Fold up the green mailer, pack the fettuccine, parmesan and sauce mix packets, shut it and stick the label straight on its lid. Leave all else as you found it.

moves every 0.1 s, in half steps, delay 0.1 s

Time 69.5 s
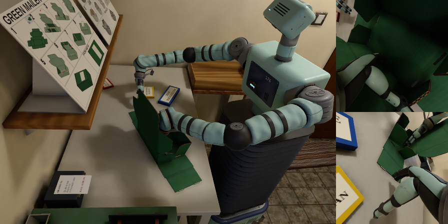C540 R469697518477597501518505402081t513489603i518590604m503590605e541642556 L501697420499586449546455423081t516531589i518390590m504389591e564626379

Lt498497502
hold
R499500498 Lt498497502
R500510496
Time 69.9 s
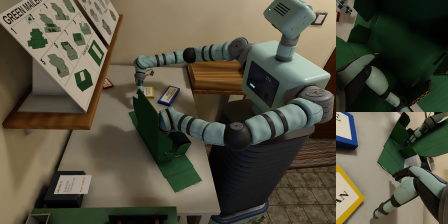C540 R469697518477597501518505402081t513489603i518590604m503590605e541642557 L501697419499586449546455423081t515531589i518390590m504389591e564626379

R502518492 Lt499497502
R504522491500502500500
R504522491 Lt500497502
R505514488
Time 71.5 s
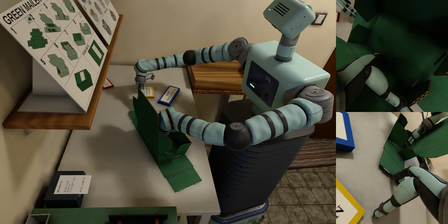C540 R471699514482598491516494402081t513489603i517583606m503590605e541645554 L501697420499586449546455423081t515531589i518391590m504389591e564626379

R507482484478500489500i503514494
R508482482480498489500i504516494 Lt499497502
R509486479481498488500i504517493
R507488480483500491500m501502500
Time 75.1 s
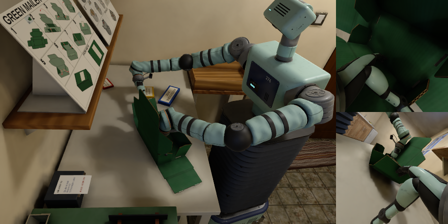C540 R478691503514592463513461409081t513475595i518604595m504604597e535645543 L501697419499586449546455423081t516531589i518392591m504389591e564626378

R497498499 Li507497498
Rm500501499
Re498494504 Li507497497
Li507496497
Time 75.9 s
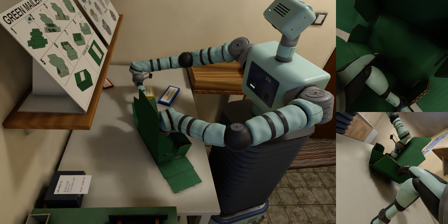C540 R478691503514592463513462409081t513474594i518604594m503604596e535644545 L501697419499586449546455423081t516531588i518391590m504389591e564626378

R545474479508524493500m500510492e565528583 L502520496490502494500i507495498
R547472478505530493500i500504496
R537480477504534491500i501504497m500500499 Li506495497
R530484476504536491500m500497502
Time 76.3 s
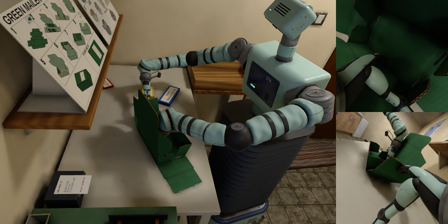C540 R487686499511593466490467406081t513469589i517609590m503613588e548648561 L501697418498586449545455423081t516531588i518390591m504389591e564626379

R528484477503534494500
R528484473502534496500 Lt500498502
R530488467503536498500
R530492464503534501500 Lt501498502i506495496
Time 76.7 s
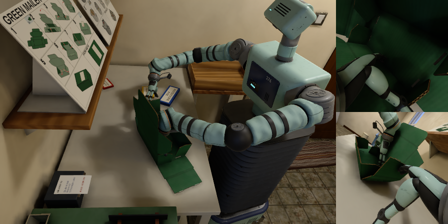C540 R492683493506594467467470411081t513469589i518611589m503611590e554646568 L501697418498586449545455423081t516531588i518390590m504389591e564626379

R531492462504534502500
R532496454503534505500
R533502449502532508500i501500500e511518499 Lt500498501
R531506446501532511500e519560478
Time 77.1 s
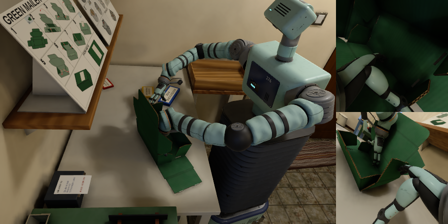C540 R500683483493595470443471423081t513469589i518612588m503611591e559644573 L501697418498586449545455423081t516531588i518390590m504389591e564626379

R528510448504534511500i501499501e529588458 Li507495496
R524514449504534511500e535600441
R521520451506534510500i501499501e536598429 Lt499498502
R509522456507528508500i501499501
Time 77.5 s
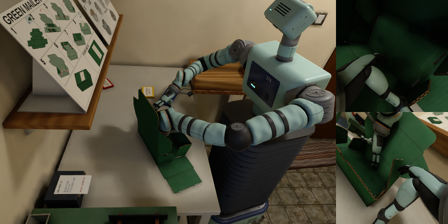C540 R506685472478594475428467439081t513469589i517611589m503611591e565664561 L501697418498586449545455423081t516532588i518390589m504389591e564626379

R496522461508520502500i502499501 Lt501498502
R479516466511510496500i503498502 Lt501498502i507495497
R464508472514502488500 Lt500498502
R461504476513498483500
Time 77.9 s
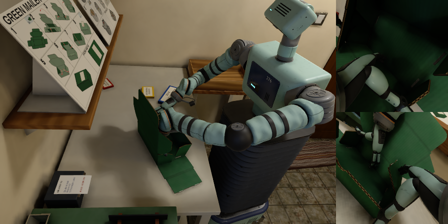C540 R503688464478596483422472444081t513469589i518611589m503610591e562670549 L501697418498586448545454423081t515531589i518390589m504389591e564626379

R463506480513494483500
R475512484516492479500
R488516491520492475500 Lt499498501
R495518496523494471500
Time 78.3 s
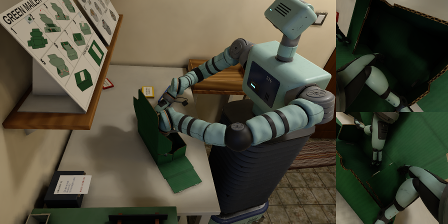C540 R499689461491599492422488439081t513469589i519610590m503611590e554666544 L501697418498586448545455423081t515531589i518390589m504389591e564626379

R496522498523498471500
R496516500515500482500i499501499m501497503 Lt500498501
Rm500496504 Lt501498502
R497508502502500496500m500495504 Li507496498
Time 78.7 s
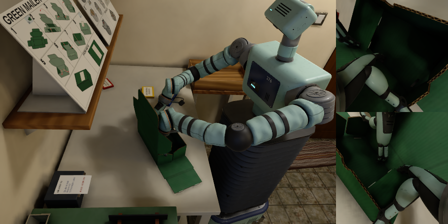C540 R499691461505600505422507437081t513469589i518610590m504614589e546662539 L501697418498586449545455423081t515532588i517389589m504389591e564626379

Rm500495504 Lt501498502
Rm500494504
Li508496497
Rt500500501m499494503
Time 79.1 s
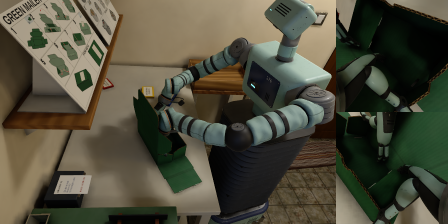C540 R499691461506600505423508437081t513469589i518610590m505612591e546662538 L501697418498586449545455423081t515531589i517389590m504389591e564626379

R498506504t500502502i500498501m498493503 Li508497497
R511506515500488500500t500507506i500492506m498490506
R526504529500472500500t500512509i500488509m499487509
R522502531499466498500t500508507i500489508m499489508
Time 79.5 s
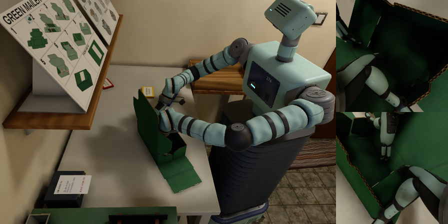C540 R501692463506600506427508432081t513472592i518606593m504607594e546662540 L501697418498586449545455423081t515531588i518389589m504389591e564626379

R510500526497466499500t500497498i500489508m499488508
R503500521497464502500t500492493i500489507m499487508
R500498521497464502500i500487506m499486506 Li507497498
R494500515497464502500i499485503m499485504
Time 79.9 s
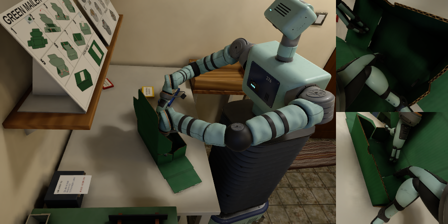C540 R504691468502600504451505413081t513471591i518590604m504595603e548659549 L501697418499586449545455423081t515531588i518390589m504389591e564626379

R489500509495464503500m499485502 Li507497499
R486500503494466501500i500496500m499487501
R483502503494466501500t500508506i500496501m500498501 Lt499498501
R483502503495464503500t500518511i500487501m500495501e494500490
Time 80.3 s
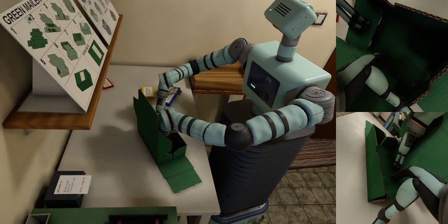C540 R501691468500600500476500403081t512471591i518579606m504584605e547657549 L501697418498586449545455423081t515531588i518390590m504389591e564626379

R485500502493464504500t501526513i499479500m500492501
R486500499492466502500t501518507i500487500m500494501 Lt501498502
R486502499494466501500t500512504i500487498m500490499
R483502498495466503500t500510502m500491498
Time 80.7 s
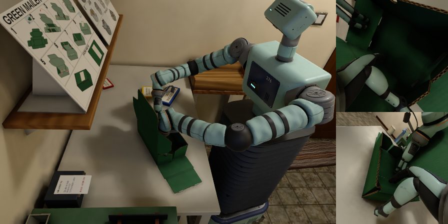C540 R498691467498600494504494400064t513494604i518566606m504577606e544656546 L501697418498586449545455423081t515531588i518390590m504389591e564626379

R485504497493466504500t500503501i500494498m500493499
R485508497492464502500t500495499i500512500m500504500
R485512497494466501500t500499500i499521500m500509501
R485522497497472499500t500502500i499522499
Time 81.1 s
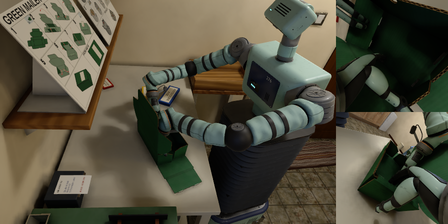C540 R496692466499599488530489405067t513496605i518574606m504575605e541655539 L501697418498586449545455423081t515531589i518390590m504389591e564626379

R486530499500478500500i499514498 Li507497497
R488530500503492501500i500501500m499501500 Lt500498501
R490526503507506501500i500495501 Li506497497
R495516503i501494501
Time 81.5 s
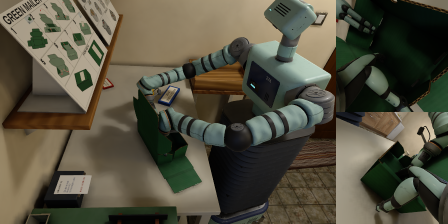C540 R493698466500599489537490408070t513499605i517583605m503581605e539656535 L501697418498586449545455423081t515532588i518390589m504389591e564626379

R497506502i500496500
Ri500498500 Lt501498502
Rm500498500 Li506497499
Rt500502500
Rt502514500
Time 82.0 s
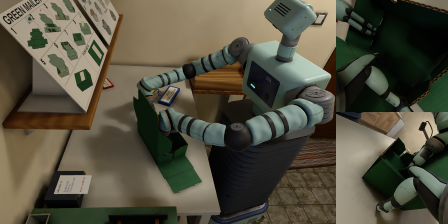C540 R493699466500600490536491407068t513500605i518580605m503581605e539656534 L501697418498586449545455423081t516532588i518390589m504389591e564626379

Rt503527500 Lt500497502
Rt502524500
Rt502521499
Rt501515498
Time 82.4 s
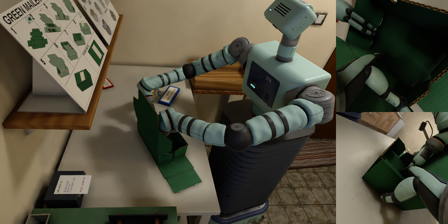C540 R493699466500600490536491407042t516526605i518580605m503581605e539656534 L501697418498586449545455423081t516531588i518390589m504389591e564626379

Rt501512498
Rt502519494 Lt499497502
Rt501522493
Rt501523492
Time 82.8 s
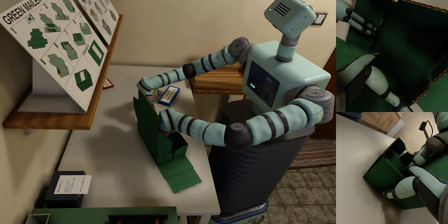C540 R493699467500600491536491407037t516531605i518580605m503581605e539656535 L501697419498586449545455423081t515531588i518391590m504389591e564626379

R502500495t500522492 Lt501498502
Rt499518493 Lt502498502
hold
Rt498502499i500498500m500499500 Li507495497
R502498492502500499500t500514494i500489501m500494500
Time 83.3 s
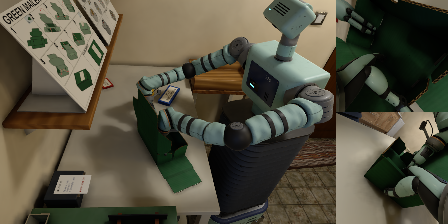C540 R493699468499600491536492407033t515535605i517580605m503581605e539656535 L501697419498586449545455423081t516531589i518391590m504389591e564626379

R499500494t502527486i500481501m500490500
R498502497503500501500t503535480i500479500m500489500 Li507495497
R500500496504500502500t503533480m500492499
R499500494504500502500t503532481i499486498m500494499
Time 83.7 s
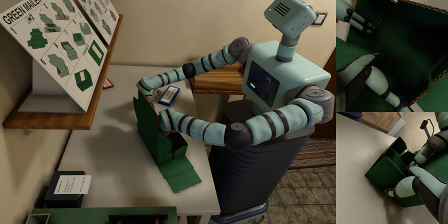C540 R492700468499600493536494407020t515538604i518570606m503572605e539655535 L501697419498586449545455423081t516531589i518391591m504389591e564626379

R499500494503500501500 Li507494496
R501498493503500501500t503529482
R502496492503500501500 Li507494495
R501494490
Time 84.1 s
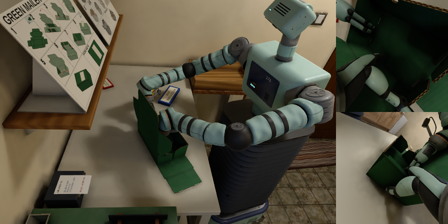C540 R492700469498600496536497407014t515541603i517567606m503569605e539655535 L501697419498586449545455423081t516531589i518391591m504389591e564626379

R500492491t503527483
R501490493500500500500
Rt503528484i500485497m501493499 Li506494495
R501494490500500500500t503530484
